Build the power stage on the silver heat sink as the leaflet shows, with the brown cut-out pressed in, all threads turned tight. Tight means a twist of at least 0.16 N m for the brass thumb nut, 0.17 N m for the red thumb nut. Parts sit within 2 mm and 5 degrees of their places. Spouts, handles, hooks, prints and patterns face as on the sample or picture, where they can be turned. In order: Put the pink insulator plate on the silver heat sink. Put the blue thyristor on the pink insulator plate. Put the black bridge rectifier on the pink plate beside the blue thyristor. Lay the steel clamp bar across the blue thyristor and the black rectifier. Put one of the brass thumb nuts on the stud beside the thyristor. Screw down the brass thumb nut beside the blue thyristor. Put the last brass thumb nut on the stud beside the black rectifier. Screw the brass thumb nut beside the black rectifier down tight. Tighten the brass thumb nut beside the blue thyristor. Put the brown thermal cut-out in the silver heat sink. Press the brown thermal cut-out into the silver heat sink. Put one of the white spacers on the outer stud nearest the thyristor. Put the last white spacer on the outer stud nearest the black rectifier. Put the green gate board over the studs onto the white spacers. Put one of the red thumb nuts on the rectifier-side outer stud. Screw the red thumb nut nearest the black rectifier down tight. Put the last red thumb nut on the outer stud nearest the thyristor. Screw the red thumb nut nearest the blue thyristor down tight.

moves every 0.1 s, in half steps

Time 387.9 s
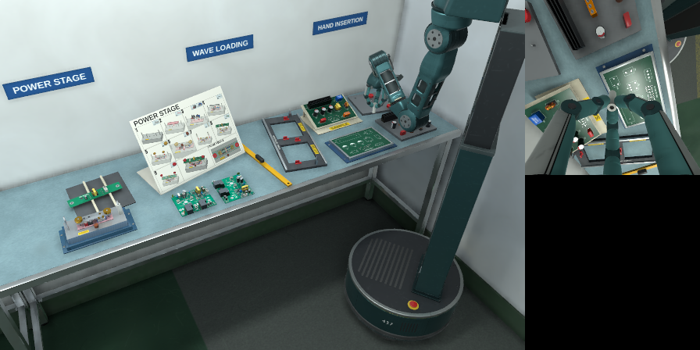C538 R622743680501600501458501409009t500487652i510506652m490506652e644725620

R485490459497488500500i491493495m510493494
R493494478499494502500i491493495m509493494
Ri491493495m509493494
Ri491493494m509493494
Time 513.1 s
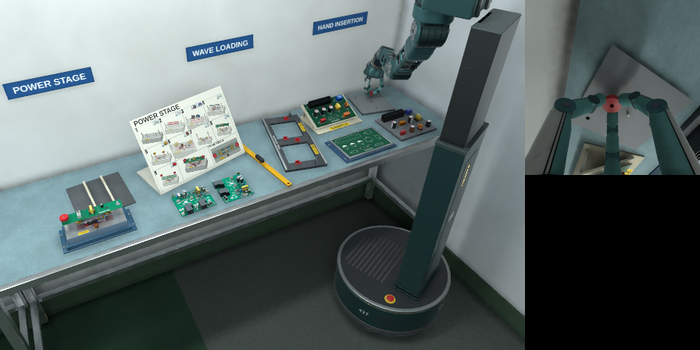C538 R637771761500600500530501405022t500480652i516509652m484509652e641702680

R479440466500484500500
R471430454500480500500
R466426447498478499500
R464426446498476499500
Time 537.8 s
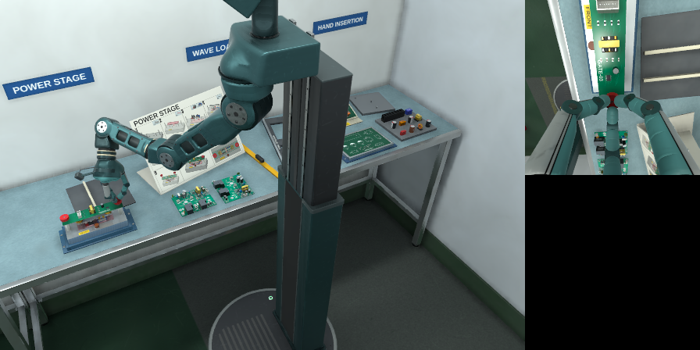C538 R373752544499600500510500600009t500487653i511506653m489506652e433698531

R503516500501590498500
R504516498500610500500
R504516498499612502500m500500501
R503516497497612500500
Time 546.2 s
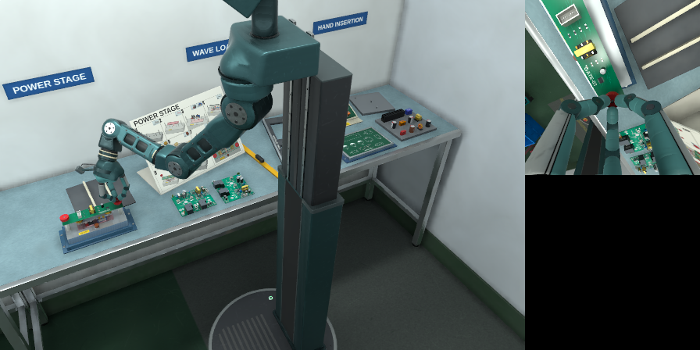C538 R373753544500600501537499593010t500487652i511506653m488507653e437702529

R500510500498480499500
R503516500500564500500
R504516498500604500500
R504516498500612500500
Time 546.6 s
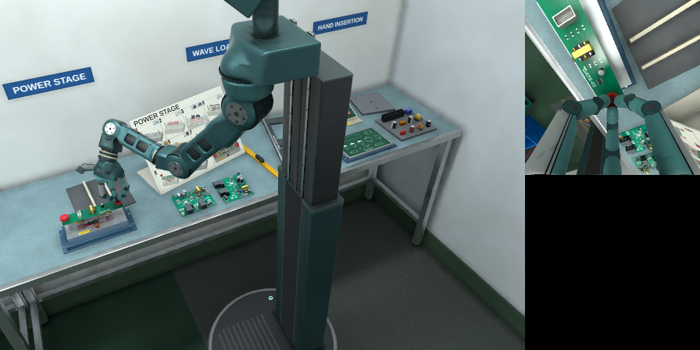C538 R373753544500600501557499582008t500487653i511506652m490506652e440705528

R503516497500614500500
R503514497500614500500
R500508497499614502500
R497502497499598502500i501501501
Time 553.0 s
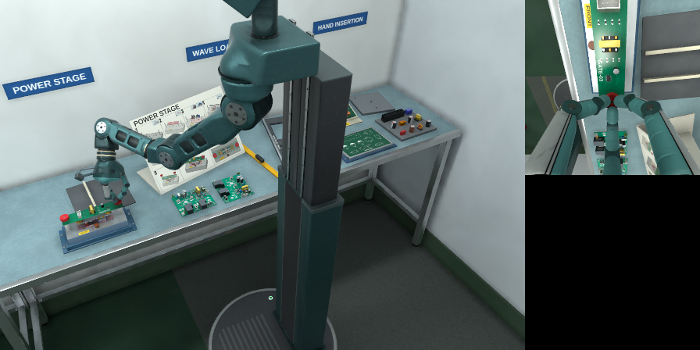C538 R373753544500600500509500600008t500487652i510506652m489506652e433697531

R501508498502546501500
R503516500502592501500
R504516498500610500500i502501501m500500501
R504516498498612499500
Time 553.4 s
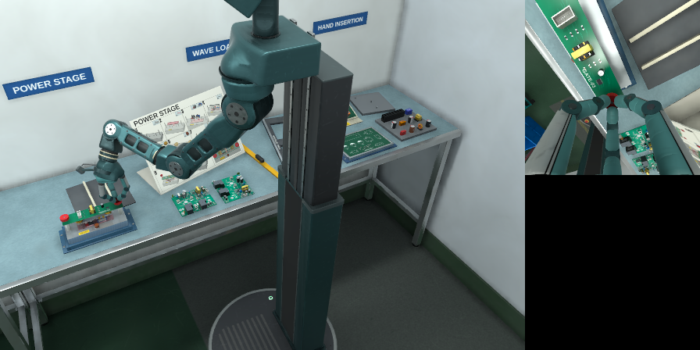C538 R373753544500600501558499582008t500487652i511506652m490506651e440705528

R503516497498612499500
R503514497500612500500
R500508497500612500500m498501502
R497500497499598502500i502501502
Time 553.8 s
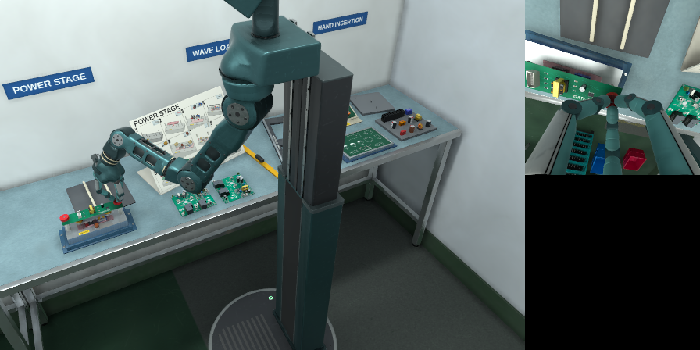C538 R373753544501600501599499513008t500487652i511506652m490506652e448713520

R497496497499522502500
R498496499500438500500m498501501
R502496501500398500500
R499496502499390502500i499499499m500500499
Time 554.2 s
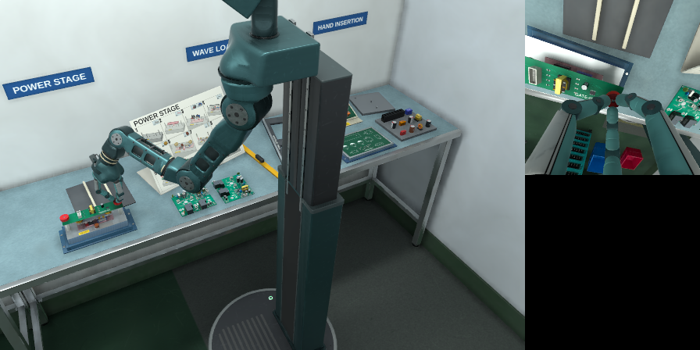C538 R373752544501600500593499536011t500487652i513507654m488507653e446711522

R499498502499390502500
R499500502500390500500
R497504500500390500500
R497506500499404502500
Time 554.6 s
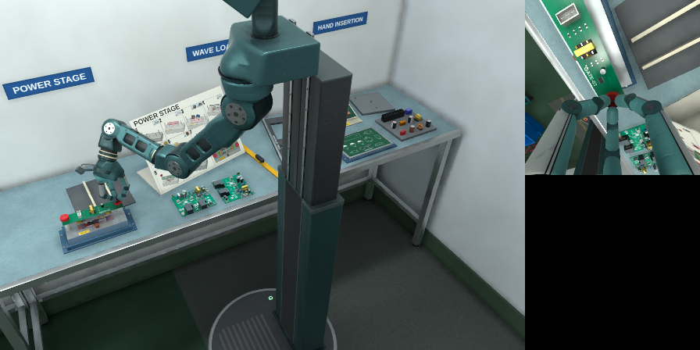C538 R373753544500600501537499593010t500487652i512507653m489507652e437702529

R500510500499480502500
R503516500500564500500
R506516500500604500500
R505516497500612500500m500500501
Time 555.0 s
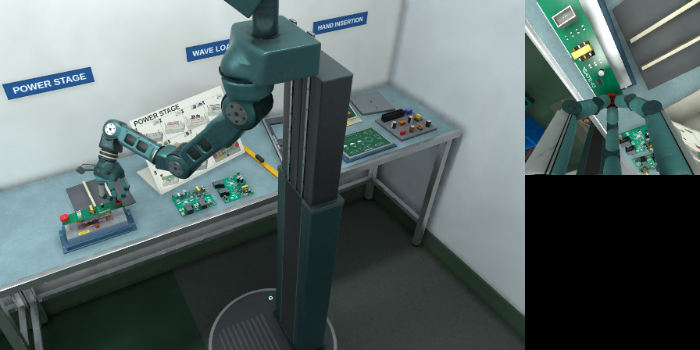C538 R373753544499600501557500582009t500487652i511506652m489506651e440705528

R503516497498614499500i500500501
R503514497498614499500
R501508496500614500500
R498500496499598502500m499501502
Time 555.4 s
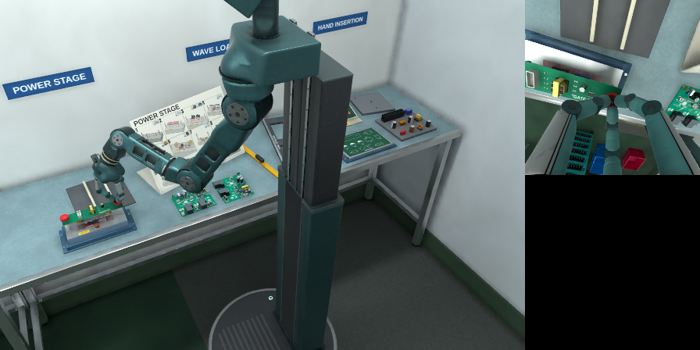C538 R373753544501600501599499514008t500487652i511506652m490506652e448713520

R497496497499522502500i501500501m498501502
R498494499500440500500
R499496502500400500500
R499496502499392502500m500500499
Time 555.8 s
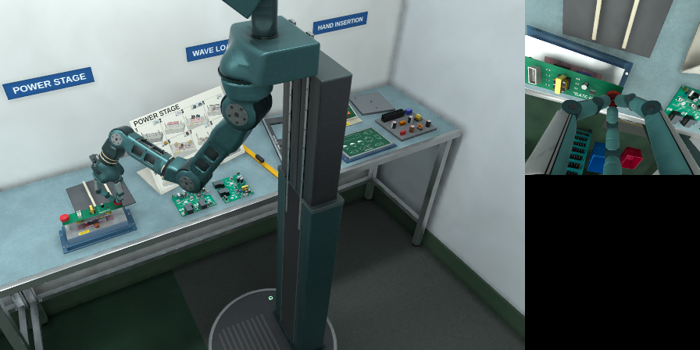C538 R373752544501600500593499536010t500487652i511507653m488507653e446711522

R499498502499390502500
R499500502499390502500
R497504500499390502500
R497506500499404502500
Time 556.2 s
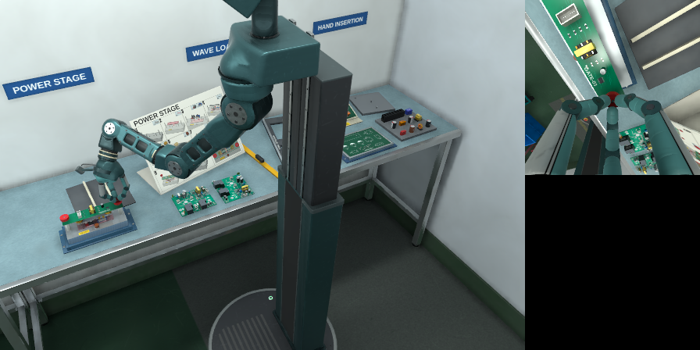C538 R373753544500600500537500593009t500487652i511507653m489506652e437702529

R500510500500480500500
R503516500500564500500
R504516498500604500500
R503514497500612500500
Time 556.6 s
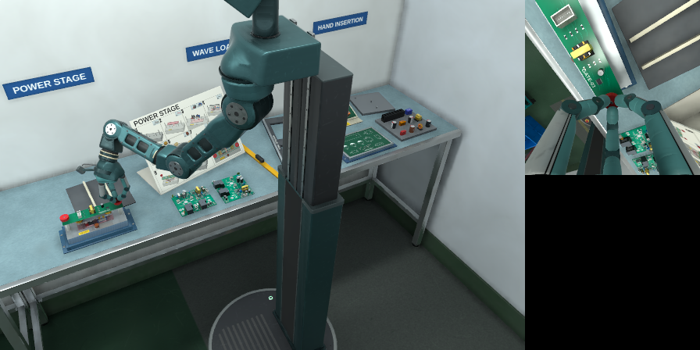C538 R373753544500600500549500587009t500487652i511506653m490506651e440705528

R503514497500612500500m498501502
R501512496500614500500
R500506497500614500500
R497500497499598502500i499500499m497502503
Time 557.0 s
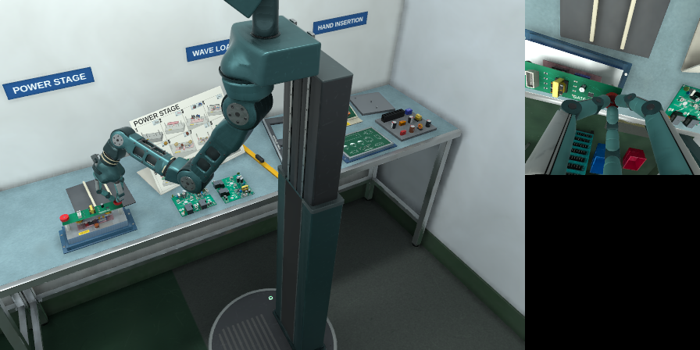C538 R373753544500600500597499524009t500487652i512507653m491505651e448713520

R497496497499522502500t500501500
R497494497502440501500
R498494499502400501500m497502502
R499496502500390500500m499501500
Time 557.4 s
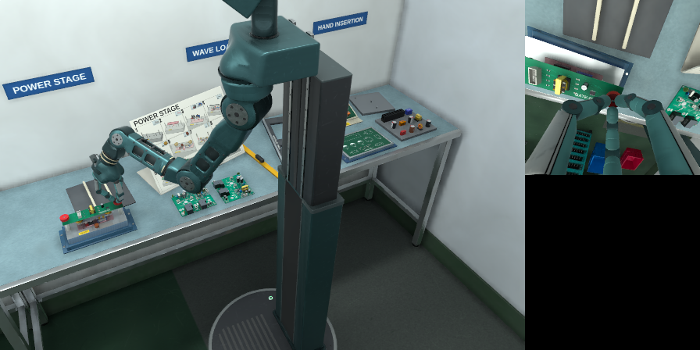C538 R373753544501600501593499536010t500488652i511507652m488507654e447711522

R499498502500390500500m501500499
R499500502499390502500
R497504500499390502500i500500501
R499506502500404500500
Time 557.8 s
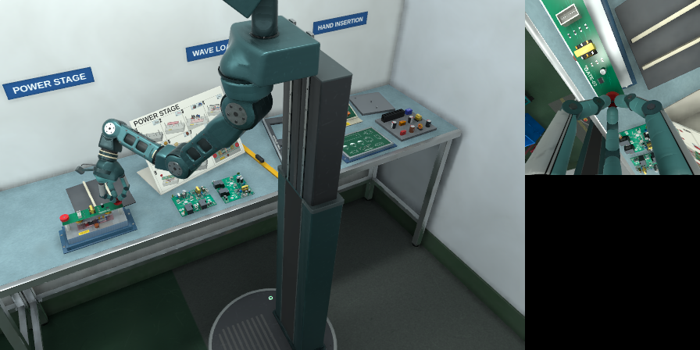C538 R373753544500600501537499593009t500488652i511506652m488507653e437702529

R500510500500480500500
R503516500500564500500
R504516498500604500500
R504516498498612499500
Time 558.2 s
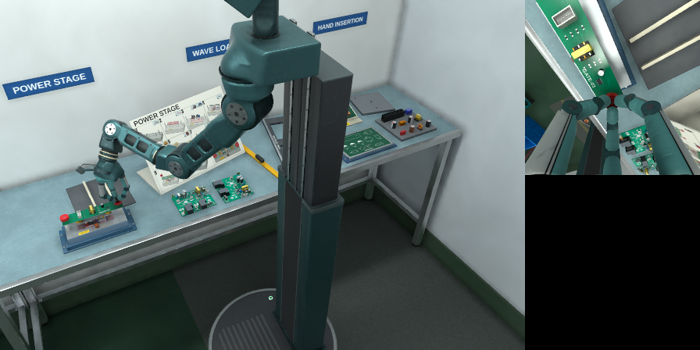C538 R373753544499600501549499587009t500487653i511506652m489506652e440705528

R503516497498614499500
R503516497500614500500
R501508496500614500500
R498502496499598502500
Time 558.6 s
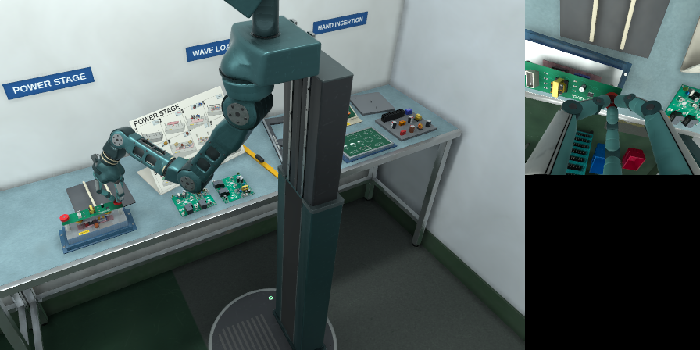C538 R373753544501600501599499514008t500487653i511506652m490506652e448713520

R497498497500522503500
R497494497500440503500
R500494500499400502500
R499496502499390502500
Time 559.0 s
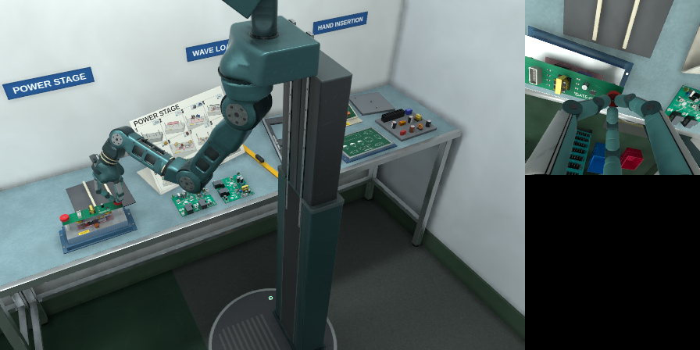C538 R373752544501600500593499536009t500487653i511507653m489506653e447711522

R499500502500390500500
R499500502500390500500
R497502500500390500500
R497506500499404502500
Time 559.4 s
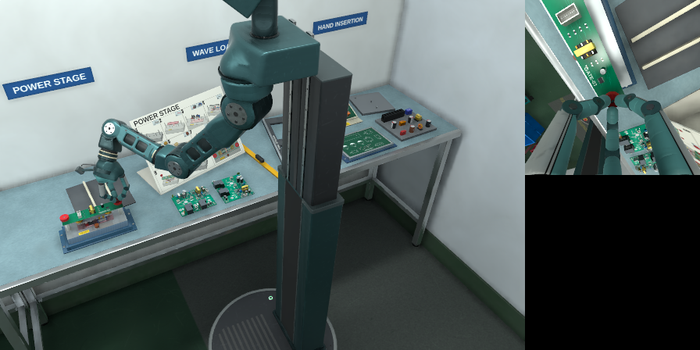C538 R373753544500600501546499589009t500487653i511507653m489507653e437702529

R500512500499480502500
R503516500500564500500
R506516500501604498500
R504516498498612499500
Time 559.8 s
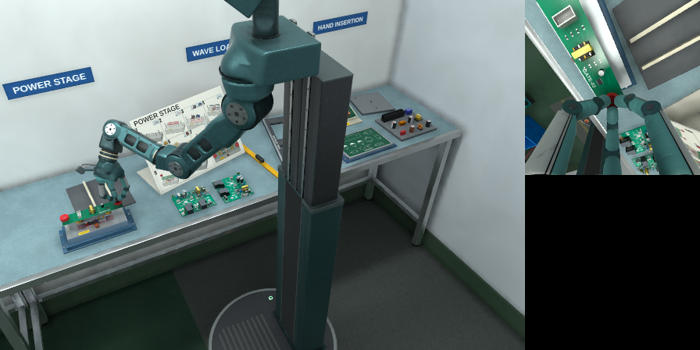C538 R373753544500600501557499582008t500487653i511506652m490506652e440705528

R503516497498614499500
R503514497500614500500
R501508496500614500500
R498502496499606502500i501501501
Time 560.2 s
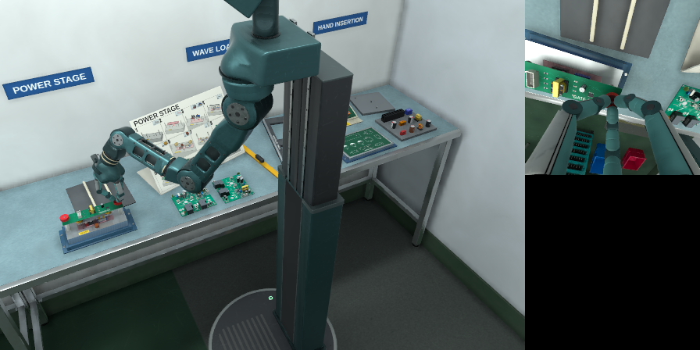C538 R373753544501600501599499514008t500487653i510506652m490506652e448713520

R497500497500566503500
R497500497500526503500
hold
R500502500
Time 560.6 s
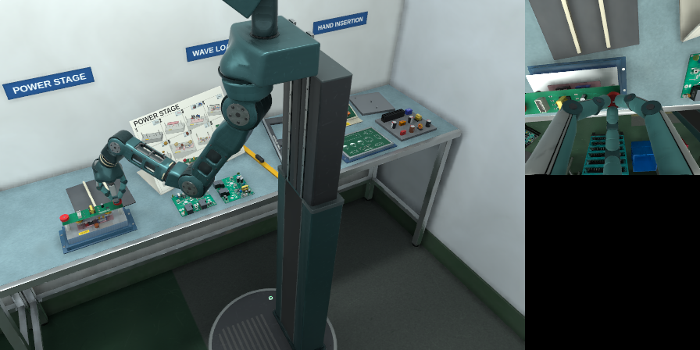C538 R372753544500600500599500485009t500487653i511507653m489506653e449714518

R500502500502494501500
R500498500500456500500
R500496500500414500500
R499496502500394500500
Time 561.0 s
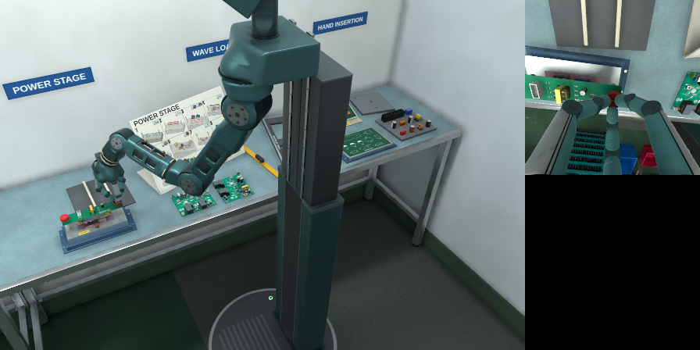C538 R373753544500600500599500517009t500487653i511507653m489506653e448713520

R499498502500390500500
R499498502500390500500
R499498502499390502500
R499502502499390502500
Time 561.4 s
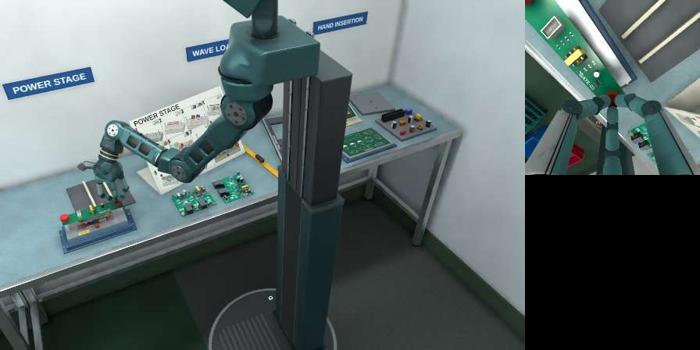C538 R373753544500600501555499583009t500487653i511507653m489507653e440705528

R500508500500406500500
R500512500500480500500
R501516498500562500500
R504518498500604500500
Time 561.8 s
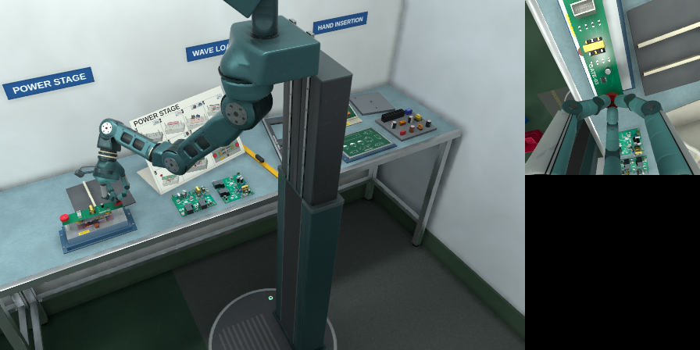C538 R372753544499600501531500595009t500487653i511506652m489507652e438702529

R504516498498614499500
R503516497498614499500
R501516498498614499500
R500510497500614500500
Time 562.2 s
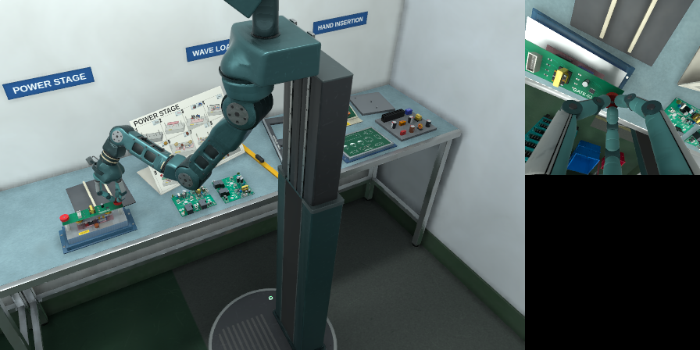C538 R373753544501600500594499534009t500487653i511506652m489506652e447711522

R498502496502598501500
R497498497500526503500
R498494499499446502500
R499496502499406502500i499500500
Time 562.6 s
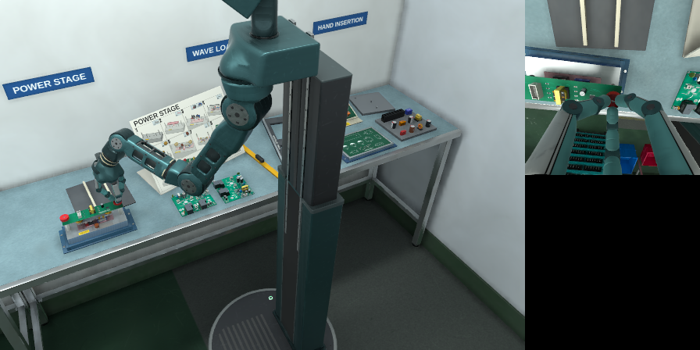C538 R373753544501600500599499515010t500487653i512507653m489507653e448713520

R499496502500396503500
R499498502502396501500
R499500502500396500500
R497504500498396499500
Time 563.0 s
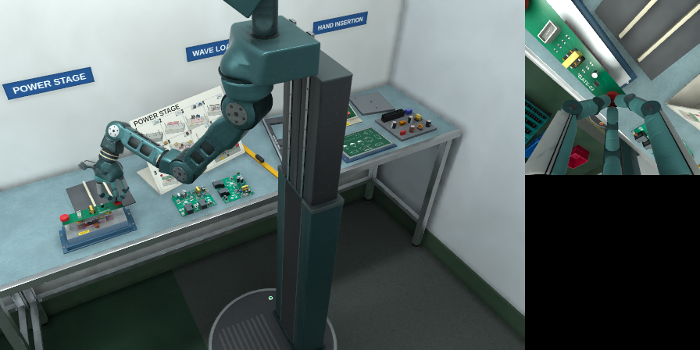C538 R373753544500600501560499580009t500487653i511506653m489507653e441706527

R499506502499410502500
R500510500499482502500
R503516500500560500500
R504516498501598498500
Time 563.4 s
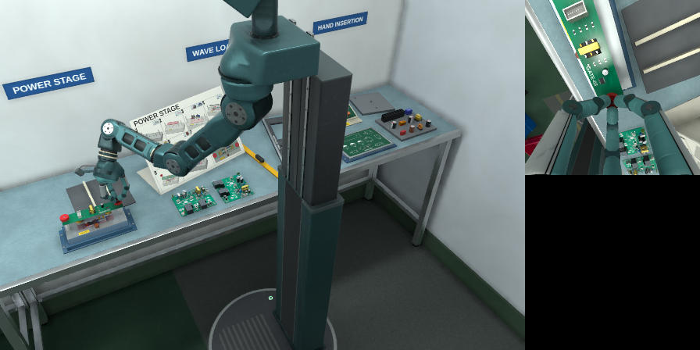C538 R372753544500600500546500589008t500487653i510506652m489506652e439703529

R504516498500606500500
R503516497500608500500
R503514497498608499500i501501501
R500508497500608500500i502501501
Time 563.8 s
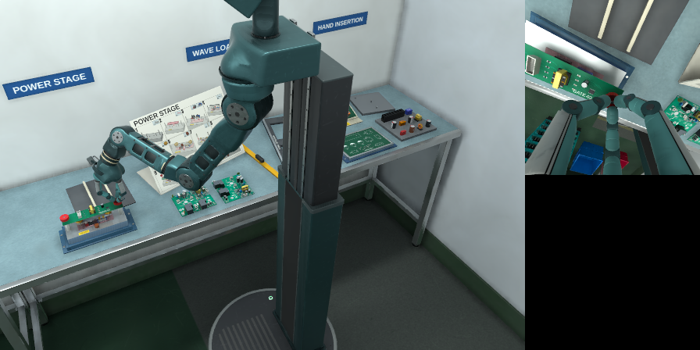C538 R373753544500600501591499540008t500487653i510506652m490506652e447712522

R497502497500600500500
R497496497500564503500
R497494497500518503500i502501501
R500494500502464501500
